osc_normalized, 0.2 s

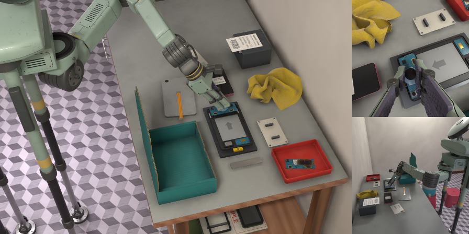R 716 -159 61, 54 -20 -82, -37 -93 -2, 17. Base. Camera 329 -1313 1303, 13 67 -73, 97 -24 -5

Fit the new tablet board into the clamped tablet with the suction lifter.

[0.000, 0.001, -0.008, 0.000, 0.000, 0.000, 1.00, 0.000, 0.000, 0.000]
